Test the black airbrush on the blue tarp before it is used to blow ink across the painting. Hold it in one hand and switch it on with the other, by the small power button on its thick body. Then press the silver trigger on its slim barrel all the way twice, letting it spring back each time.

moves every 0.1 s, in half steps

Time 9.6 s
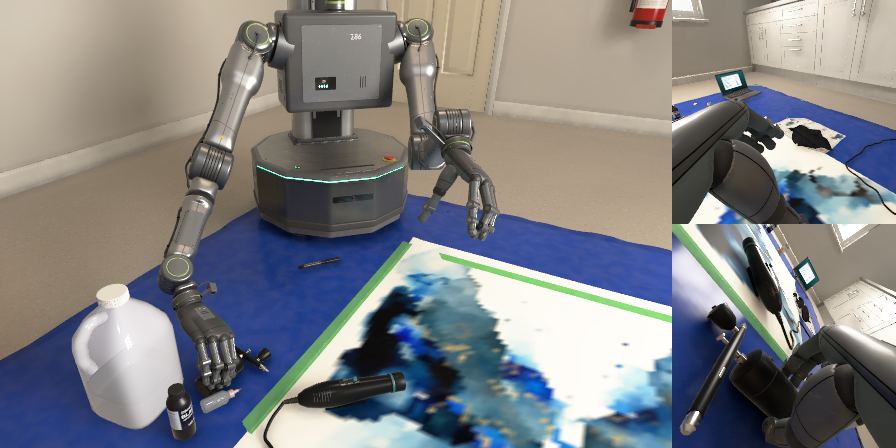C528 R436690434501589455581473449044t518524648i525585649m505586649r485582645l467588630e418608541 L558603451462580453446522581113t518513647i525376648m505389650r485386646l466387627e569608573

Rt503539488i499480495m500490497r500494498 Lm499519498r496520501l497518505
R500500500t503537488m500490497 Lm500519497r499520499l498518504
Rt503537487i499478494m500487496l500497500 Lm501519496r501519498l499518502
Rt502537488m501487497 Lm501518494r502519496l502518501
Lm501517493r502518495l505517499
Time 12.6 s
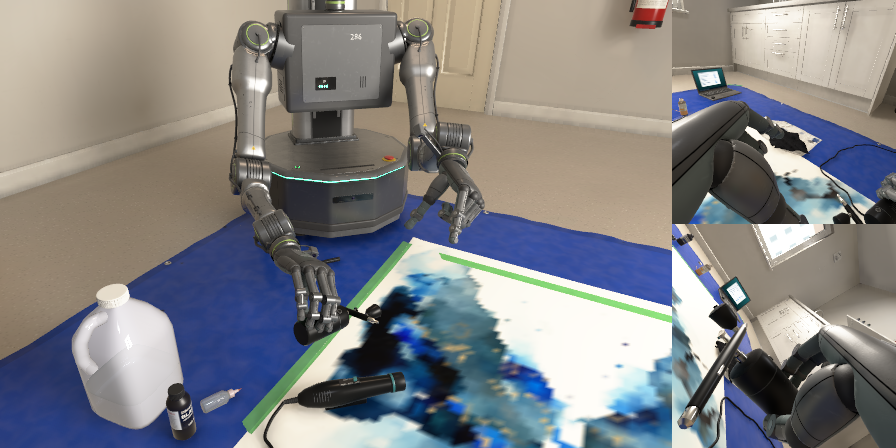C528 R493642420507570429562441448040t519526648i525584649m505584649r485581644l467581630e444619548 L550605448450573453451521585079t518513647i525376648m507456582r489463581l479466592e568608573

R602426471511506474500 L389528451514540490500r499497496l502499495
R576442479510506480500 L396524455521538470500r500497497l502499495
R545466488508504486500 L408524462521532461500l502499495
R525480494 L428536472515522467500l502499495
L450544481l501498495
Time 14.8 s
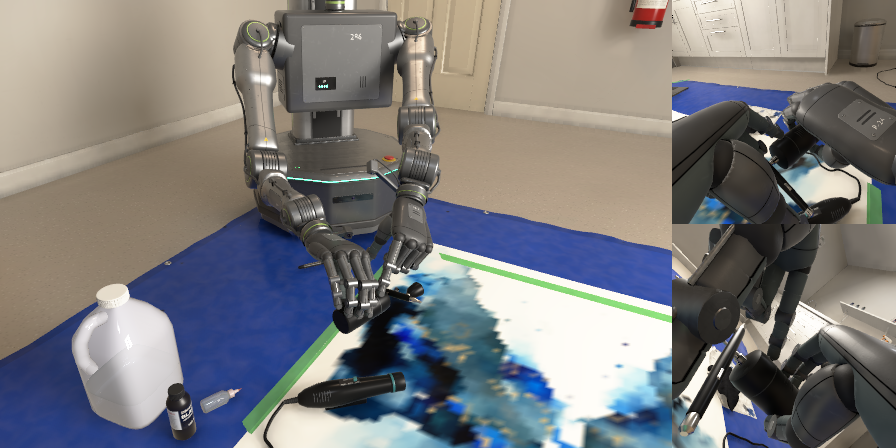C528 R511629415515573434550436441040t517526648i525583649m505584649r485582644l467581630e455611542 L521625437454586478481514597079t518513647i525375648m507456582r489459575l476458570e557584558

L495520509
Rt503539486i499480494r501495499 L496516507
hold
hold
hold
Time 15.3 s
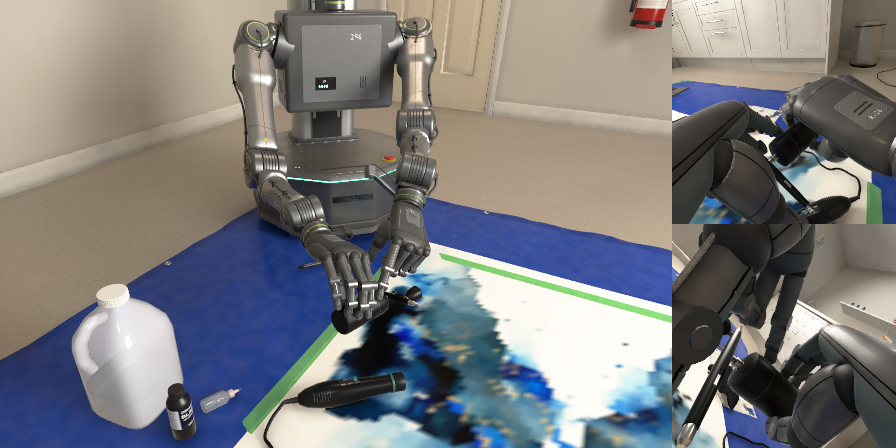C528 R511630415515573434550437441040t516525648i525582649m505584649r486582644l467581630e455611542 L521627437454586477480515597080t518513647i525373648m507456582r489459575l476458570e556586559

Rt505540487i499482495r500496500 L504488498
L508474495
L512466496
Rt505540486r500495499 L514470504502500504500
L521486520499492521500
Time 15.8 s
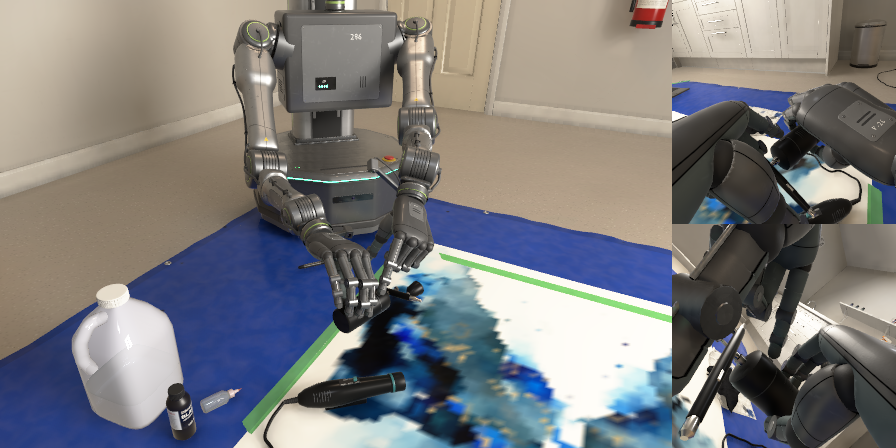C528 R511629415515573433550436441040t517525648i525583649m505584649r485582645l467581630e455611542 L522623437453586478480514597079t518513647i525375648m507456582r489459575l476458570e557585558

L526506537495482539500
L533528553482480545500
L535538561469480539500
L535542566459484531500
L530544558462486535500
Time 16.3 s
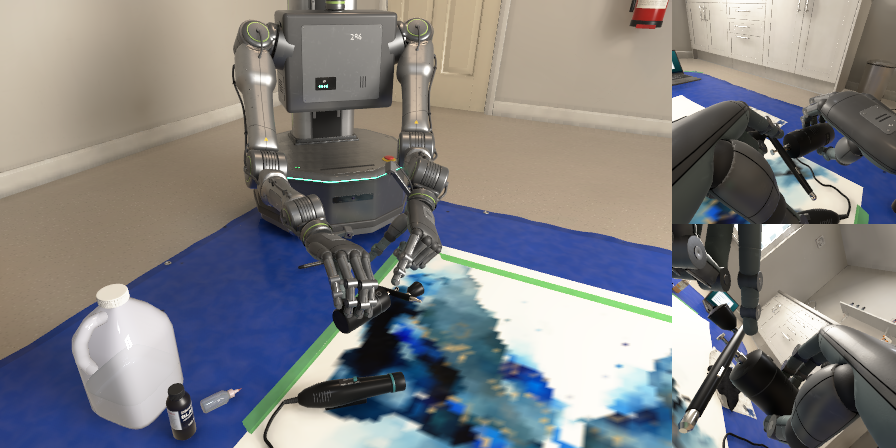C528 R511629415515573434550436441040t518526648i524583649m504584649r485581645l467581630e455611542 L527626445438569462466520592079t518513647i525376648m507456582r489459575l476458570e560609574

L527546545471488543500
Ri500480494r501495499 L524546534478490550500
L518540520485490547500
L509530508493492534500
L498518499497494520500
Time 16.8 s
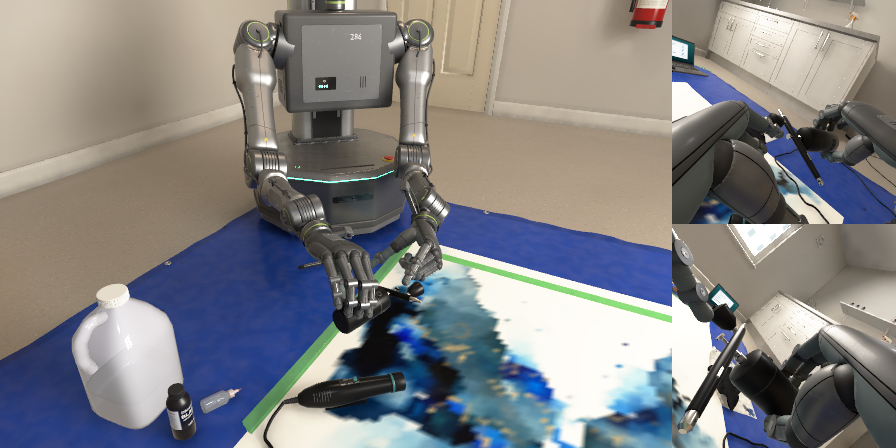C528 R511629415515573434550436441040t518526648i525583649m505584649r486581645l467581630e455611542 L531633451425542448453522585079t518513647i525376648m507456582r489459575l476458570e561621586

hold
hold
hold
hold
L495498497
L491496492
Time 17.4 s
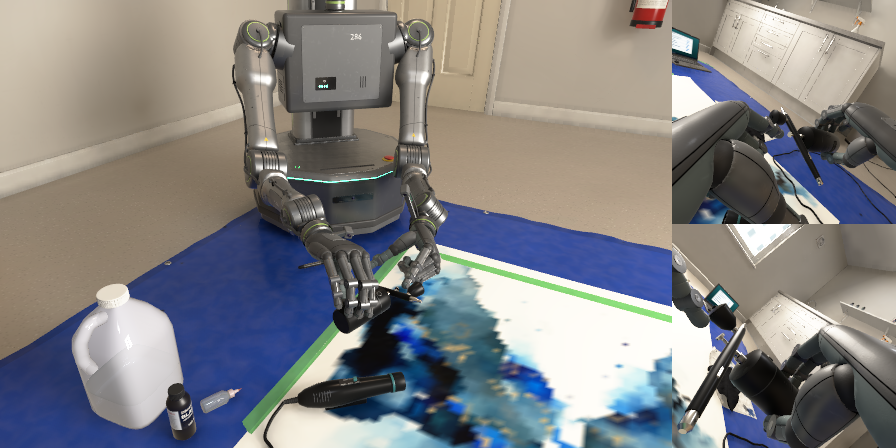C528 R511629415515573434550436441040t518526648i525583649m505584649r486581645l467581630e455611542 L530634450425539447451520585079t518513647i525376648m507456582r489459575l476458570e560620586

L486496489
L483498485
L481498486
L477498484
L473498486
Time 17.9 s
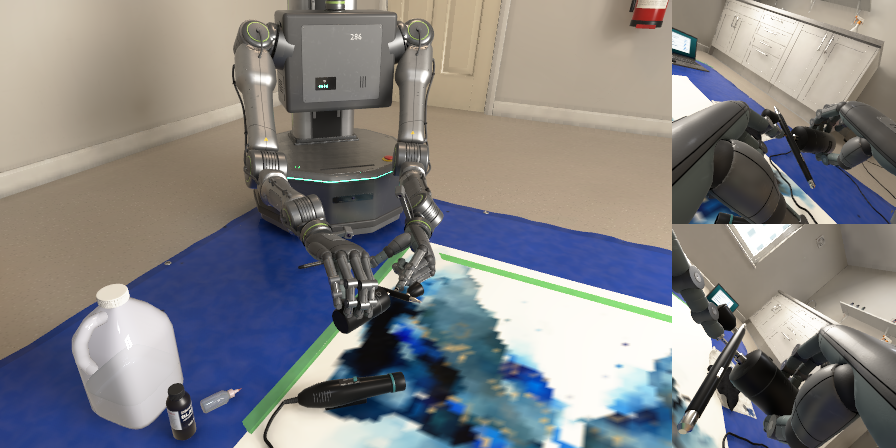C528 R511629415515573434550436441040t518526648i525583649m505584649r486581645l467581630e455611542 L526633447425539447450520585079t518513647i524375648m507456582r489459575l476458570e559618583

L472496485
L467494485
L467492485
L471494489
hold
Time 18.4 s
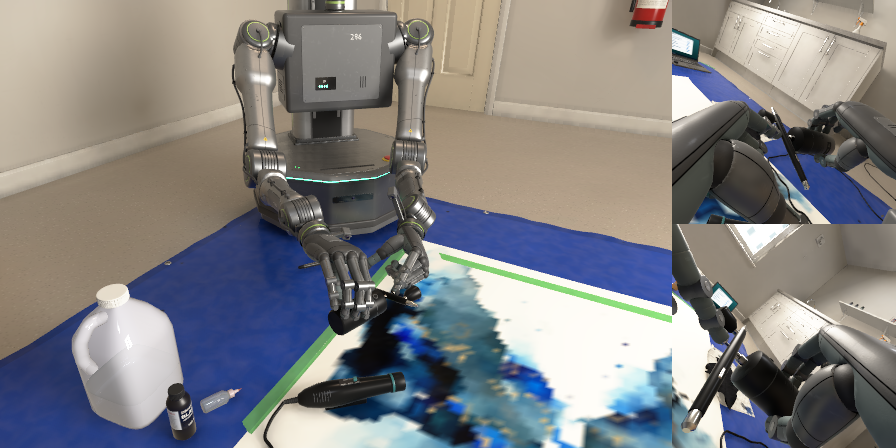C528 R510629414514573433550436441040t516526648i525583649m504584649r485582645l467581630e454610541 L523633445426538445448520583080t518513647i521374647m507456582r489459575l476458570e556615581

hold
hold
hold
L498496503
Rt507539487r500495499 L510500511
L523502516
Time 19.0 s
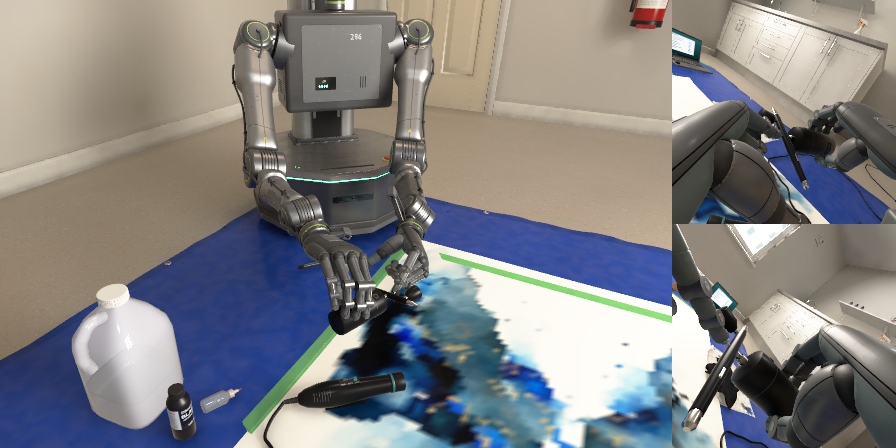C528 R510629414514573433550436441040t516526648i525583649m504584649r485582645l467581630e454610541 L524633445426538444448520583080t518513647i522374647m507456582r489459575l476458570e556616581

L528504520
L530502523
L529500525
L522500521
L513500513
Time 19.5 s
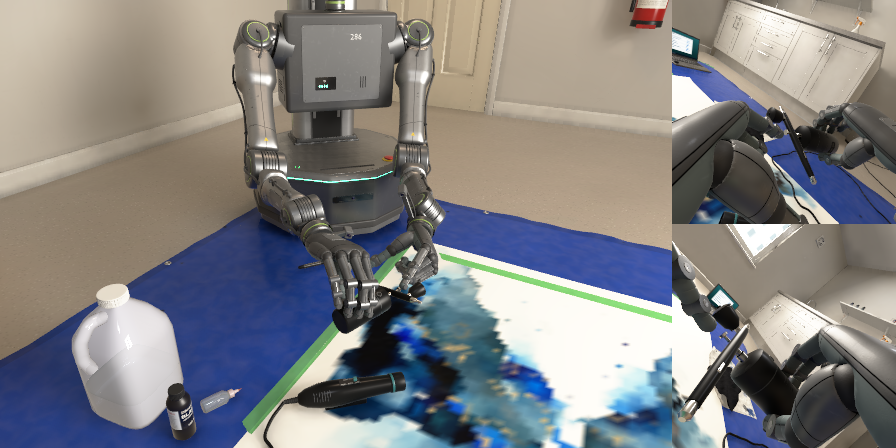C528 R511629415515573434550436441040t519526648i525583649m504583649r485580645l467581630e455611542 L529633450425539447450520584079t518513647i525375648m507456582r489459575l476458570e560620585

hold
hold
L502500501
hold
L499498497
L498498492
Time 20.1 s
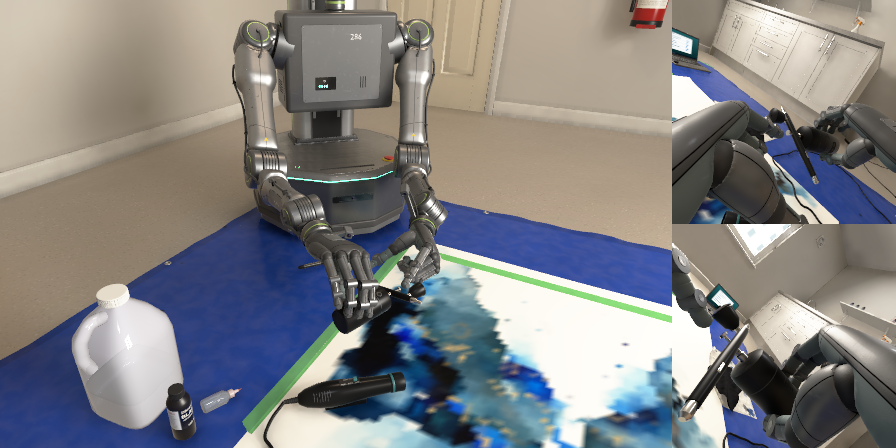C528 R511629415515573434550436441040t519526648i525583649m504583649r485580645l467581630e455611542 L530633450425539447451520585079t518513647i525376648m507456582r489459575l476458570e560620585

L495496485
L493496484
Rt502539487i499479494 L486496484
L481498486
L476498485
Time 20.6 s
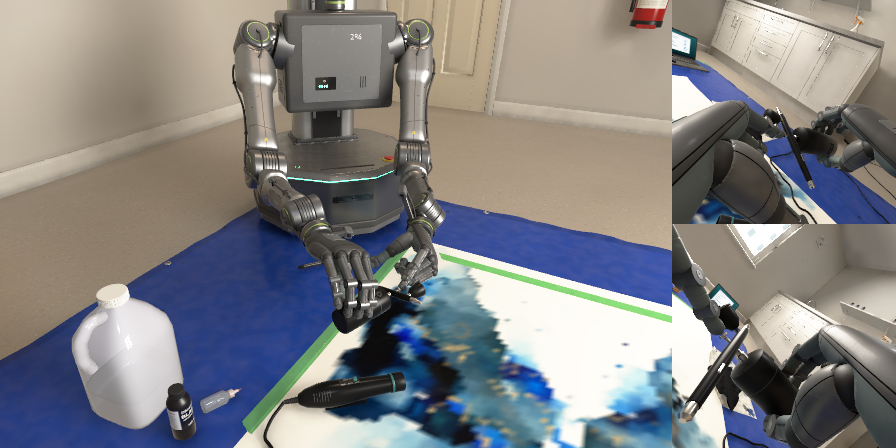C528 R511629415515573434550436441040t519526648i525583649m504583649r485580645l467581630e455611542 L527633447425539447451520585079t518513647i525375648m507456582r489459575l476458570e560617582

L473496486
L471496487
L466496486
L468496487
L475494491500504500500
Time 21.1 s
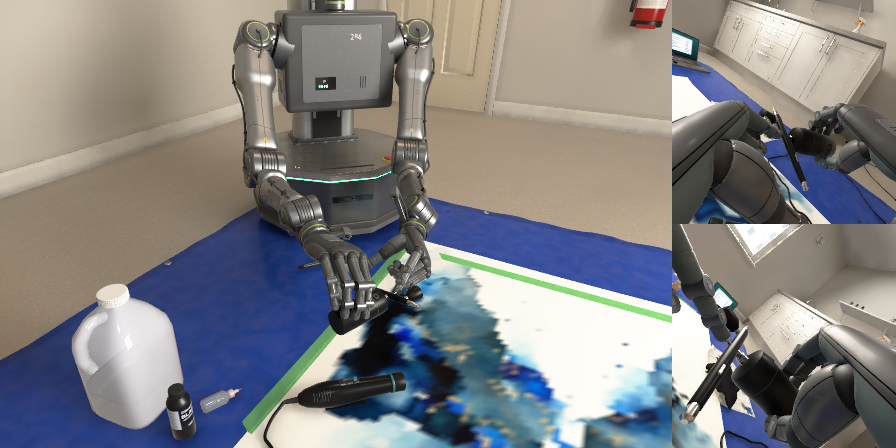C528 R510629414514573433550436441040t517526648i524584649m504584649r485581645l467581630e454610541 L524632444426538445449520583080t518513647i521374648m507456582r489459575l476458570e557615580

L480494495
hold
hold
hold
L503498507
L520500517
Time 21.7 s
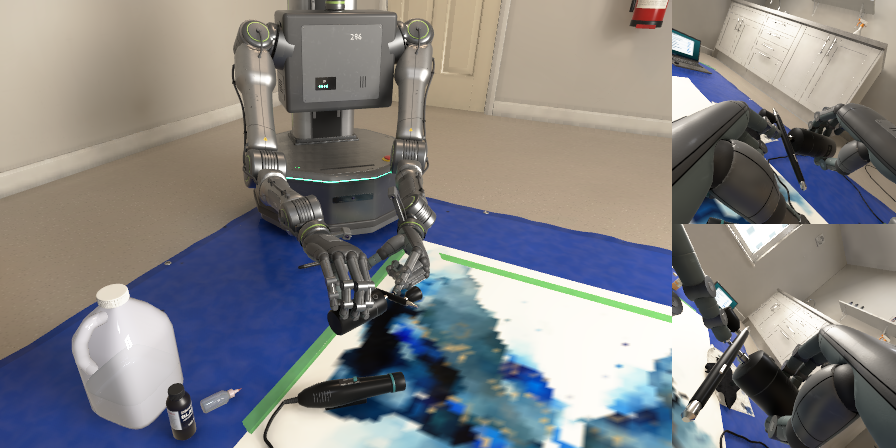C528 R510629414514573433549436441040t516526648i524584649m504584649r485581645l467581630e454610541 L523632444426538444448520583080t518513647i521374647m507456582r489459575l476458570e557614580

L538502526
L546500533
L557496537
R498500503 L572488544
R487508506496498502500 L591476551
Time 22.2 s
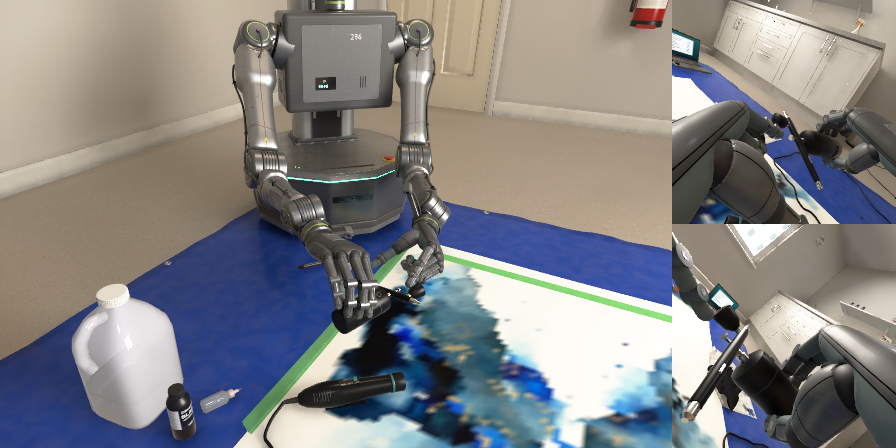C528 R511629415515573434550436441040t518526648i525584649m504584649r485581645l467581630e455611542 L533632450425539447450520585079t518513647i525376648m507456582r489459575l476458570e562620586

R470520510493498507500t505539487 L607464554
R439544519490496517500 L621454556
R411564530488494523500 L627448553
R391580536488494528500 L628442548
R382584540489492529500 L628438544
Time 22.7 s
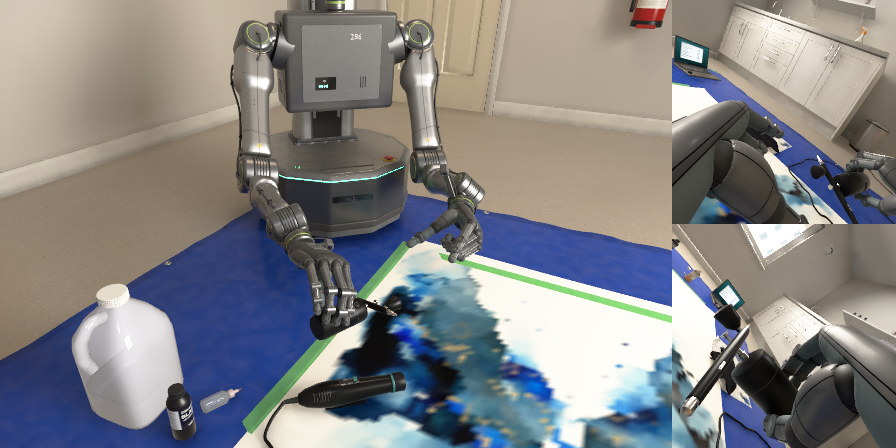C528 R499638419509570429558439447040t519526648i525584649m505583649r485580645l467581630e446618548 L557623461425539447451520585079t518513647i525376648m507456582r489459575l476458570e577627594

R380584539491492530500 L627436541
R377584539496492530500 L626436540
R378584538500490526500 L616440536
R377584535506488525500t502539486m501490497 L603446531
R379586533513488520500 L580458523
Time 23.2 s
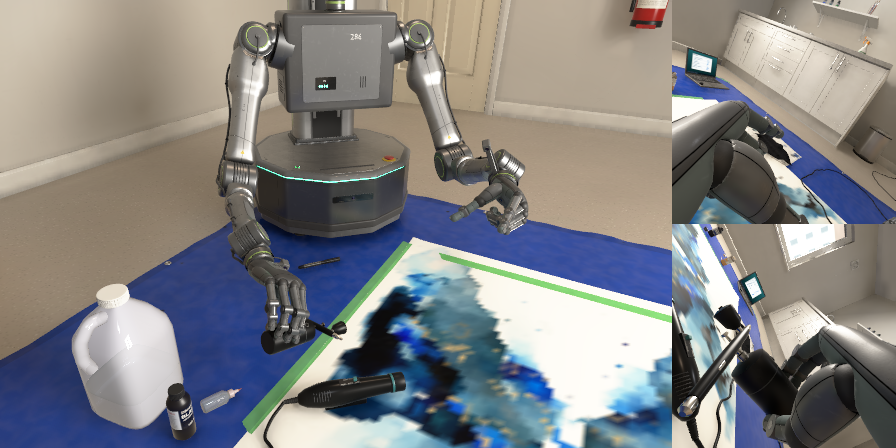C528 R476653426500569427571449452040t519526648i525584649m505583649r485580645l467581630e430625556 L579612468425539447451520585079t518513647i525376648m507456582r489459575l476458570e599625599

R380588531522486518500 L553470516
R380586531531486514500 L530484509
R379584529539486510500
R383580529543488506500
R390576526545492504500 L502500501
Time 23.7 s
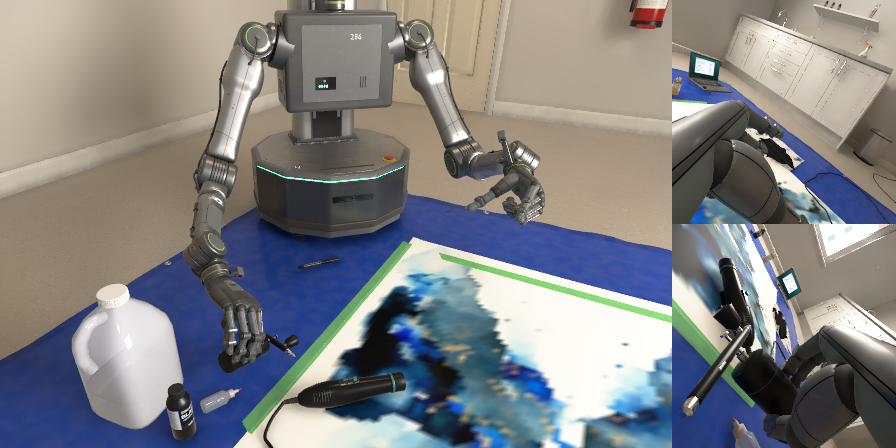C528 R449674433499582443581468452040t519526648i525584649m505583649r485580645l467581630e415621555 L588607470424539447451520585079t518513647i525376648m507456582r489459575l476458570e605623600

R413568519537496501500
R437562511525498501500
R466554502
R483548497
R494536494503500499500
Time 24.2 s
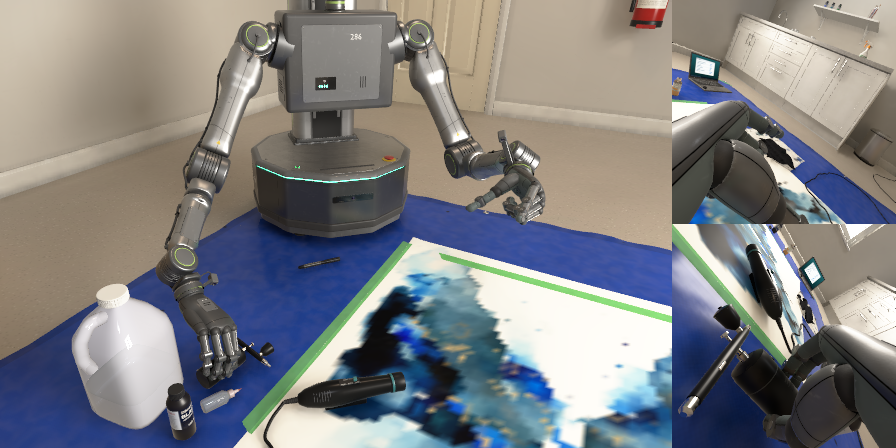C528 R437687436499591458583477449040t519526648i525584649m505583649r485580645l467581630e414613547 L588607470424539447451520585079t518513647i525376648m507456582r489459575l476458570e605623600

R499524494
hold
R501504498
hold
hold
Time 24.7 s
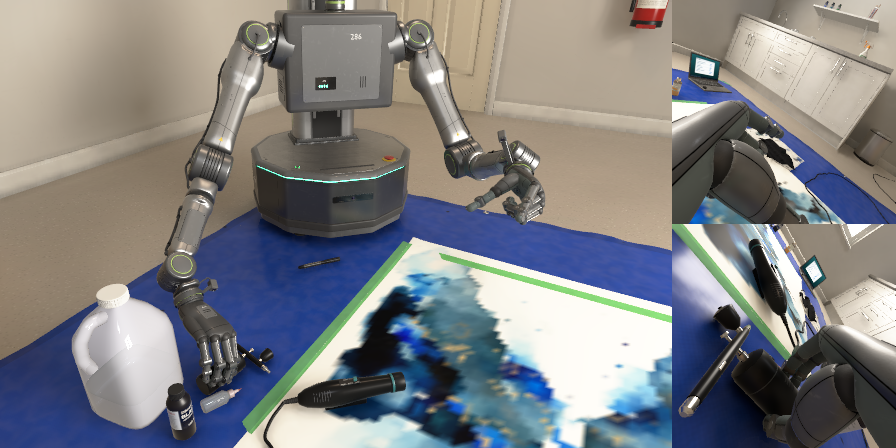C528 R437690435499591458583477449040t519526648i525584649m505584649r485580645l467581630e417610543 L588607470424539447451520585079t518513647i525376648m507456582r489459575l476458570e605623600

hold
Rt501530491i499483495m500492498r500497500 Lt500491501i500508501m500497522r499500523l502503515
Rt500510498i500494499m500497499r500499500 Lt500495501i500506501m499457562r497463563l499488547
Rt500499500i501500500m500501500r500500499 Lt500501500i500499500m498430561r494427564l493445556
Ri500501500r500501500l500501500 Lt500506499i500493499m499436534r498427537l489419531
Rm500501500l500502500 Lm499466506r500458506l491436502
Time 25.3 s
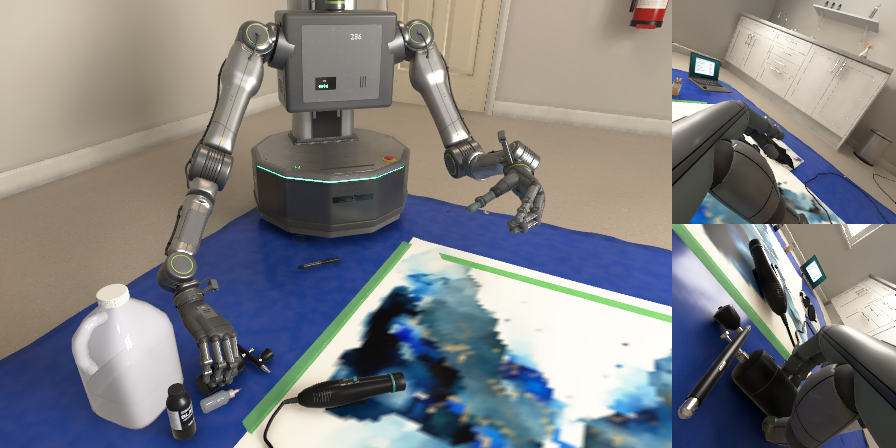C528 R437690436499591458583477449044t519523648i525585649m505585649r485581644l467581630e417610543 L588607470424539447451520585108t518511647i525377649m505394649r484394646l469406631e605623600

R500502500t500500499i500501500m500501500r500502500 Lm500482500r501481498l498472492
Rt500498500i500503500m500503500r500503500l500504500 Lr500490499l501492496
Rt500494500i500507500m500506500r500509500l500508500
Rt500492500i500508500m500509500r500512500l500513500
Rt500492500i500506500r500510500l500511500
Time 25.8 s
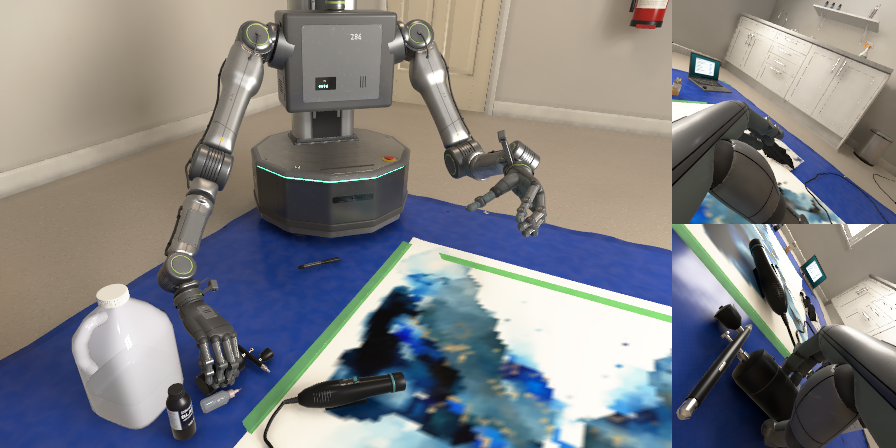C528 R437690435500591459583477449055t518519647i525592649m505592649r485591645l467592631e417610543 L588607470424539447451520585114t518512647i525377649m505376649r485375645l467377623e605623600

hold
Rt500496501
R499500502
R500494504
R499484509
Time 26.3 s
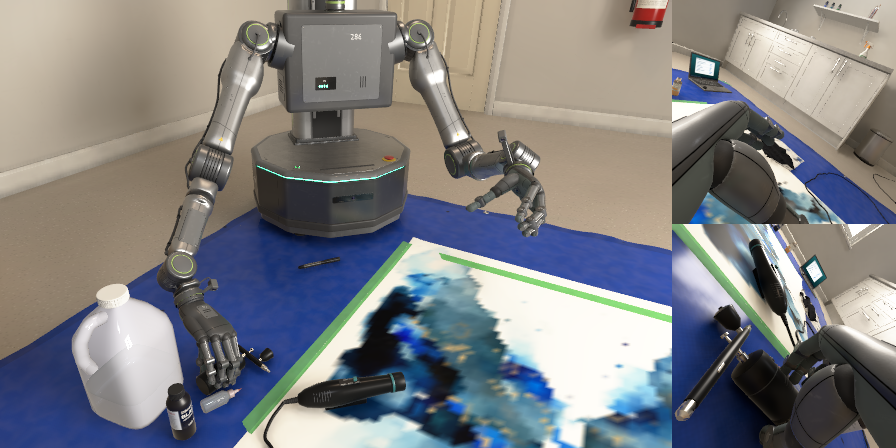C528 R437690436499591459583477449064t518514648i525595649m505595649r485596645l467598630e417610543 L588607470424539447451520585114t518512647i525377649m505376649r485375645l467378623e605623600

R499464516t501500500
R500444523t500502500
R500428531497500501500
R500418538t500502500
R500414545493500500500
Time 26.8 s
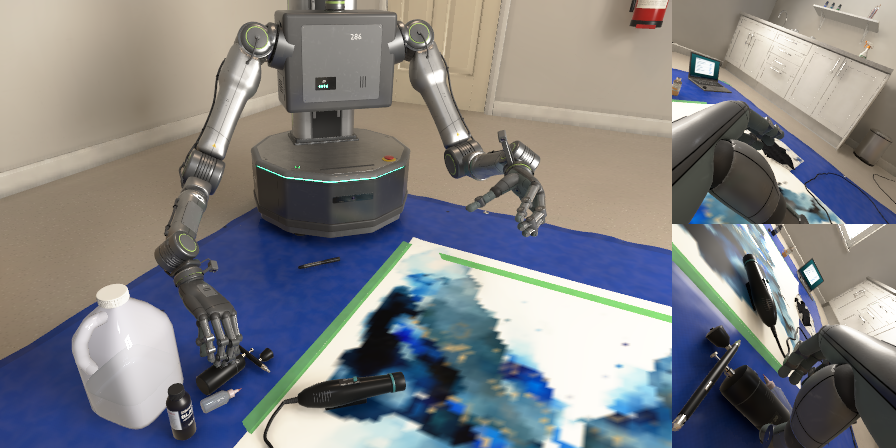C528 R437677441499591458583477449062t518515648i525595649m505595649r485596645l467598630e408618554 L588607470424539447451520585114t518512647i525377649m505376649r485375645l467378623e605623600

R500414554484500499500
R499416563474500500500
R499422577465500500500
R501426590459500498500
R500432606459500498500
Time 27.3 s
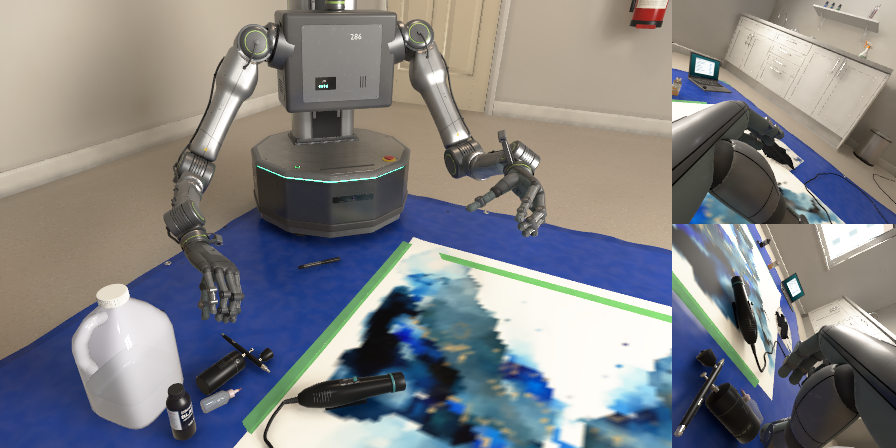C528 R437662452498582443583469453062t518516648i525595649m505595649r485596645l467598630e395626574 L588607470424539447451520585114t518512647i525377649m505376649r485375645l467378623e605623600

R501440616463498499500
R502454607475498499500
R501468583484498499500
R502482550
hold
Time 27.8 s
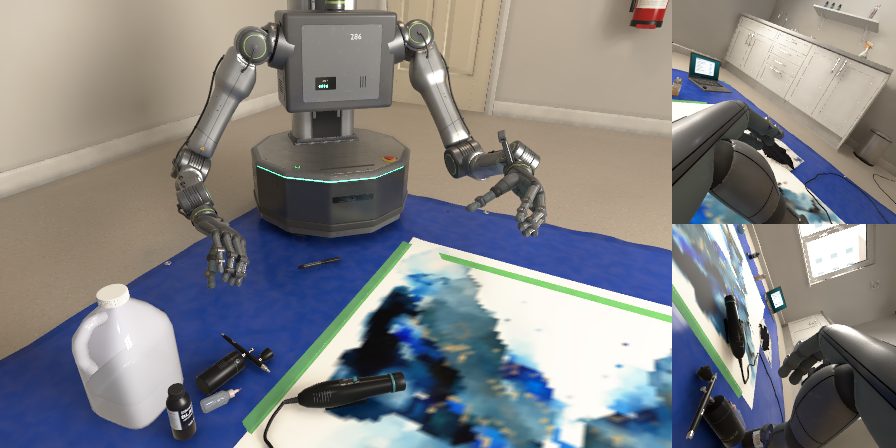C528 R437652471499571429583461460062t518516648i525595649m505595649r485596645l467598630e386630596 L588607470424539447451520585114t518512647i525377649m505376649r485375645l467378623e605623600

hold
R499502502
hold
hold
hold
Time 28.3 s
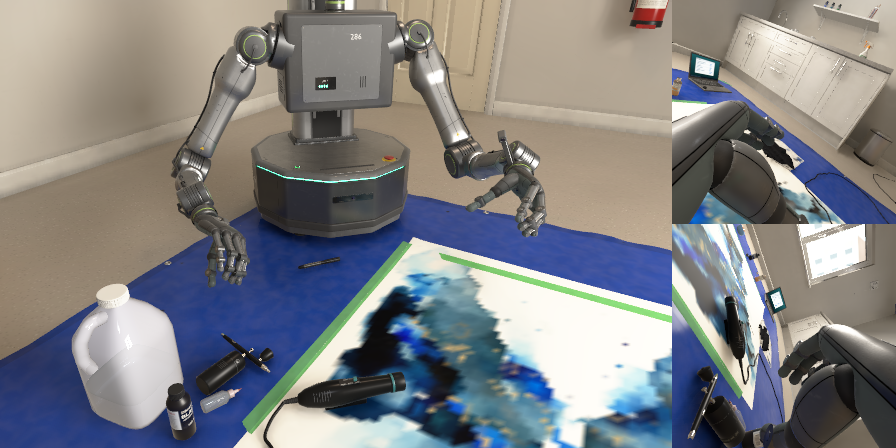C528 R437652472499571429583461460062t518516648i525595649m505595649r485596645l467598630e386630597 L588607470424539447451520585114t518512647i525377649m505376649r485375645l467378623e605623600

hold
hold
hold
